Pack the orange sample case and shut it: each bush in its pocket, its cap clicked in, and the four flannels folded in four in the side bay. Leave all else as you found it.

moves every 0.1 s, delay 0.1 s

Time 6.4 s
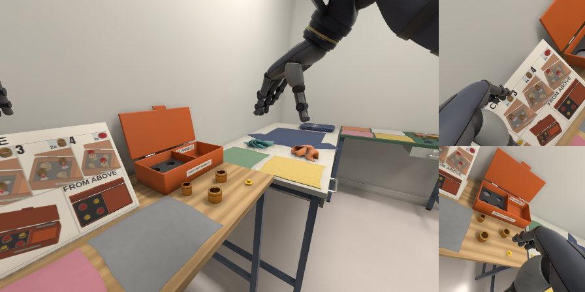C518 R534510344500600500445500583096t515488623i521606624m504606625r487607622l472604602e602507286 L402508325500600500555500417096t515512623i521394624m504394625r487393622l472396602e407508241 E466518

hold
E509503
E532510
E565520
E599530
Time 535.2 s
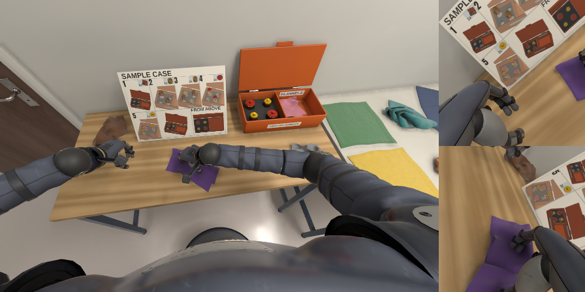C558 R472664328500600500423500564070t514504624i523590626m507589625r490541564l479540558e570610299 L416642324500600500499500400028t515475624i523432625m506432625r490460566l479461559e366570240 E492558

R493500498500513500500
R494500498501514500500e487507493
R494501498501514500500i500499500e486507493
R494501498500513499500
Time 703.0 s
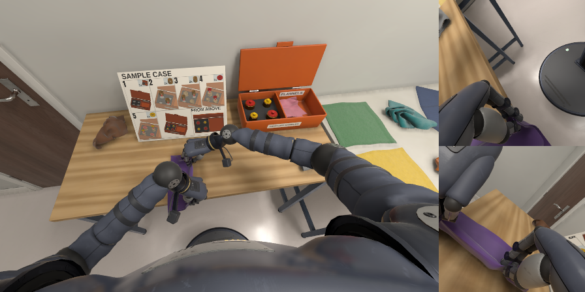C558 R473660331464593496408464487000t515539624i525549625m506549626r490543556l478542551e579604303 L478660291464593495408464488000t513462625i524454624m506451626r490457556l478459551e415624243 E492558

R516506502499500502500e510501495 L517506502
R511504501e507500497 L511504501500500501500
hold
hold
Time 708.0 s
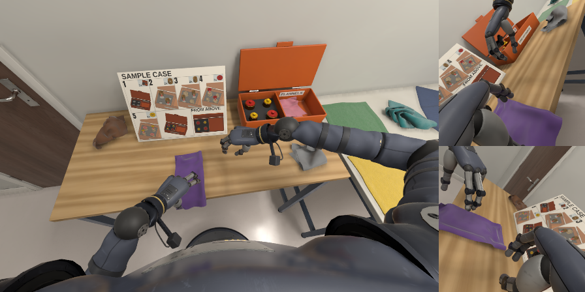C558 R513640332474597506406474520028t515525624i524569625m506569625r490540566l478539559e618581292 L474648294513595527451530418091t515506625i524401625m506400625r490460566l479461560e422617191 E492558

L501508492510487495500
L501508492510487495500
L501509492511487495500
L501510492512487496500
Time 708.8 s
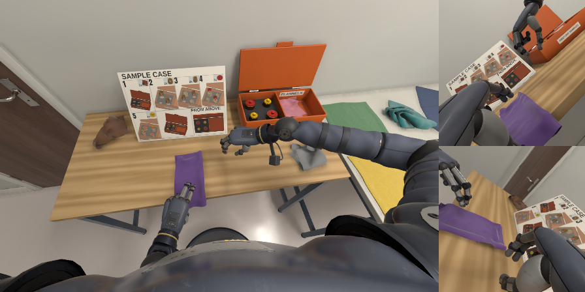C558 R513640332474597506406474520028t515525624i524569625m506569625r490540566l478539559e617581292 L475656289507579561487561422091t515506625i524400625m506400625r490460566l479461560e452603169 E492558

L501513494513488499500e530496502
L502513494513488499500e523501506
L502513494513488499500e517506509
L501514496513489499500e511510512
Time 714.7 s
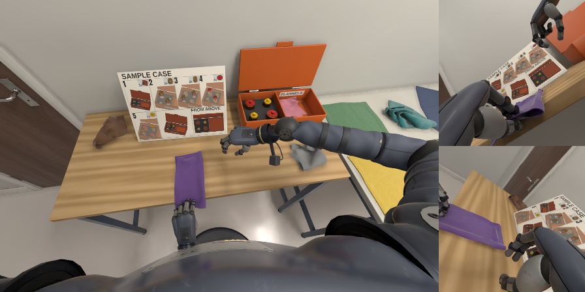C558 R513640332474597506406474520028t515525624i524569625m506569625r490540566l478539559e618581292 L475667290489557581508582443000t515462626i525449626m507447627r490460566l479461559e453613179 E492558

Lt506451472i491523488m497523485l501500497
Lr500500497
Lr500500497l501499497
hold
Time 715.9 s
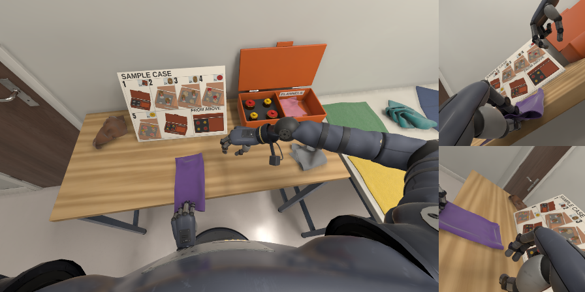C558 R513640332474597506406474520028t515525624i524569625m506569625r490540566l478539559e618581292 L475663286490564576508577437000t514460626i525450626m506447626r490459557l479459552e451607172 E492558

L501484487491500499500r500499499l500499499e500480482
L502483487491500498500e504479482
L502484487490499498500r500499499e507478483
L502484487490499499500e511476483
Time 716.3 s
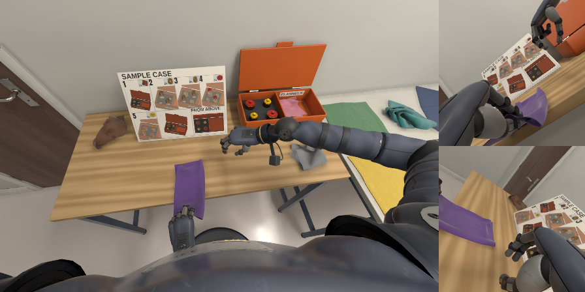C558 R513640332474597506406474520028t515525624i524569625m506569625r490540566l478539559e618581292 L476656280491574567510567427000t514460626i525450626m506448626r490458556l478458551e453598165 E492558

L502484487490500499500e515473484
L502484487489500498500e519471485
L501484488490500498500e514474487
L501485490492500499500e496486491
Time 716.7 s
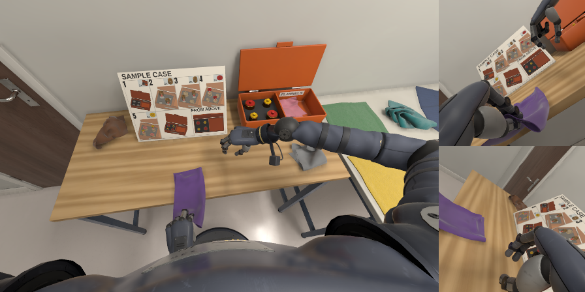C558 R513640332474597506406474520028t515525624i524569625m506569625r490540566l478539559e617581292 L477650274493584554512554417000t514459625i525450626m506448626r490457556l478458551e460587159 E492558

L501489492493500499500e484496495
L500495495e487500498
L499499498498500500500e495500500
Lt508454473
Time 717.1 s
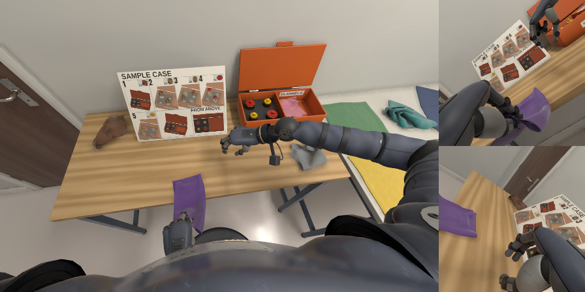C558 R514640332475597506406474520028t515525624i524569625m506569625r490540566l478539559e618581292 L477646271494588547512547413000t514459626i525450626m506448626r490457556l478458551e456585157 E492558

hold
hold
hold
hold
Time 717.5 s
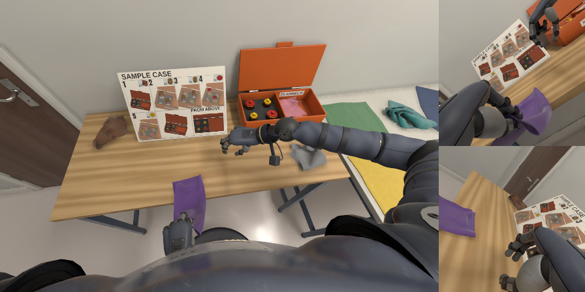C558 R513640332474597506406474520028t515525624i524569625m506569625r490540566l478539559e617581292 L477646271493588547512547413000t514459626i525450626m506448626r490457556l478458551e455586157 E492558

Le486508502
Le468517506
Le458523511
Le457524516
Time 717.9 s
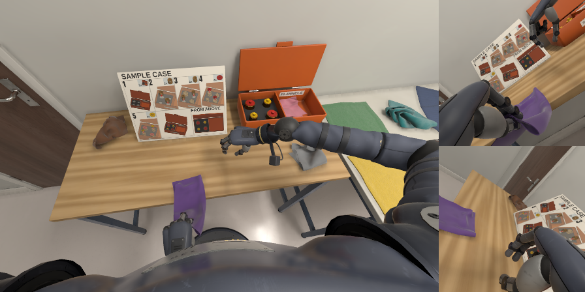C558 R513640332474596506406474520028t515525624i524569625m506569625r490540566l478539559e617581292 L477646271494588547512547413000t514459626i525450626m506448626r490457556l478458551e444591160 E492558

L500500500e458524520
Le460522523
Le462521526
L500500502499500500500e469520526
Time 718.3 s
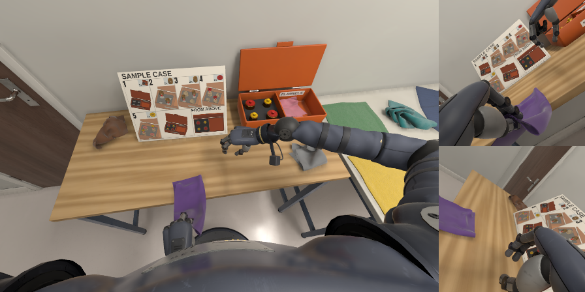C558 R514640332475597506406474520028t515525624i524569625m506569625r490540566l478539559e618581292 L477646271494588547512547413000t514459626i525450626m506448626r490457556l478458551e427601169 E492558

L498498507494500499500e487515518
L497496514490500499500
L497494518487500498500
L498494519486500498500
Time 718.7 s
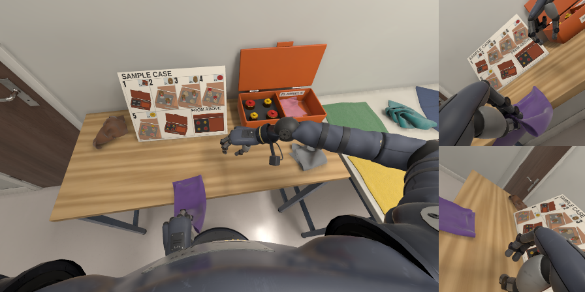C558 R514640332475597506406474520028t515525624i524569625m506569625r490540566l478539559e618581292 L477646274495592538513538408000t514459625i525450626m506448626r490457556l478458551e427607176 E492558

L499495514489500498500
L499498507
L499499501498500500500
hold
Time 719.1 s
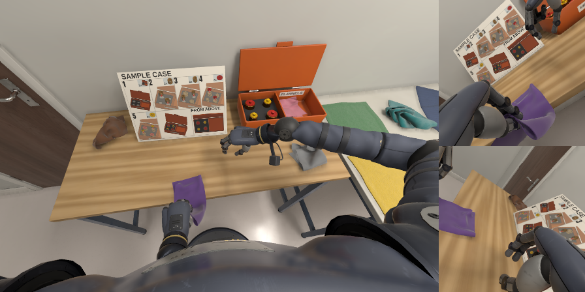C558 R513640332474597506406474520028t515525624i524569625m506569625r490540566l478539559e618581291 L476644278497597526513526404000t514459625i525450626m506448626r490457556l478458551e430612179 E492558

hold
hold
hold
Le511495491
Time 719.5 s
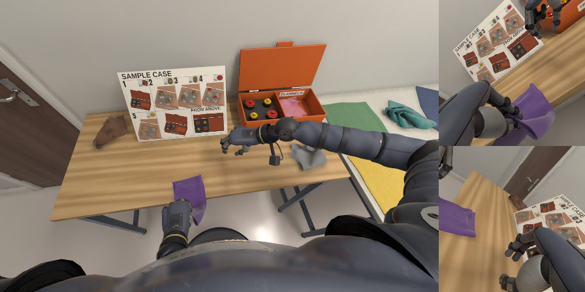C558 R513640332474597506406474520028t515525624i524569625m506569625r490540566l478539559e617581292 L476644278496597525513525404000t514459625i525450626m506448626r490457556l478458551e430612179 E492558

Le525489481
Le534484477
Le537482478
Le538481481
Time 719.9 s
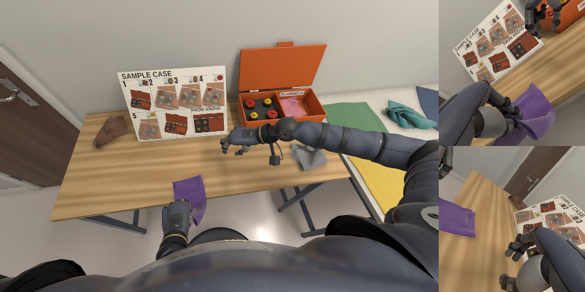C558 R513640332475597506406474520028t515525624i524569625m506569625r490540566l478539559e618581292 L476644278496597525513525404000t514459625i525450626m506448626r490457556l478458551e443606171 E492558

L499501501503501500500e526483485
L499501501507503500500e497490491
L499502500511505500500e472496496
L498502500514507500500e463497499
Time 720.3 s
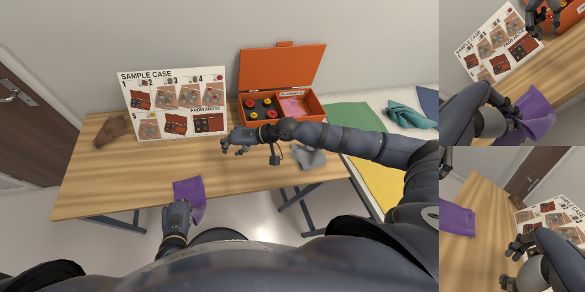C558 R513640332474596506406474520028t515525624i524569625m506569625r490540566l478539559e617581292 L476644279497595532511532406000t514459625i525450626m506448626r490457556l478458551e444601167 E492558

L498503500516508500500e468495498
L499502501516508500500
L501502500516508500500e491492495
L501503500515508500500
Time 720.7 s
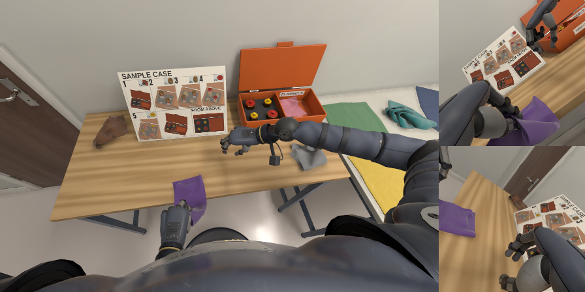C558 R514640332475597506406474520028t515525624i524569625m506569625r490540566l478539559e618581292 L476645280502585552500552415000t514459625i525450626m506448626r490457556l478458551e435599166 E492558

L500504500514509500500
L498502502513511499500
L497502503510513499500
L497501504506515499500
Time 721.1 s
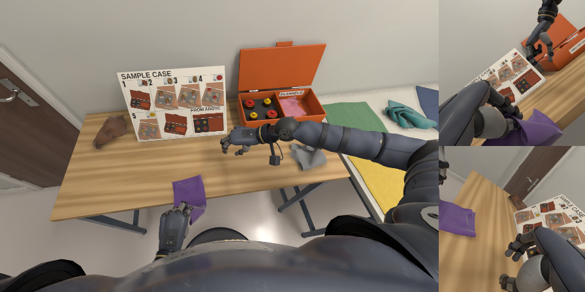C558 R514640332474597506406474520028t515525624i524569625m506569625r490540566l478539559e618581292 L476646281511574567488568427000t513459625i525450626m506448626r490457556l478458551e416601174 E492558

L498499504503516499500
L498499505501517500500
L498499506498517501500
L497499508494515503500
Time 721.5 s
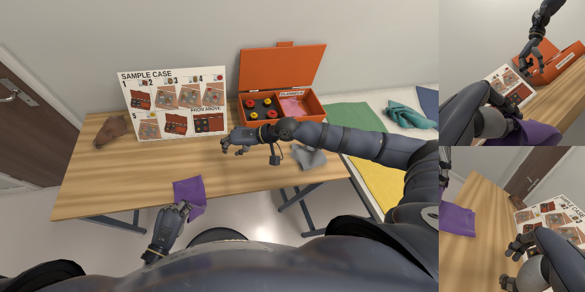C558 R513640332474596506406474520028t515525624i524569625m506569625r490540566l478539559e617581292 L475646283527571565472570435000t513459625i525450625m506448626r490457556l478458551e400600185 E492558

L501494509493512503500e529504479
L505491508495507503500e572511459
L501497503493503505500e592510459
L498500501492502505500
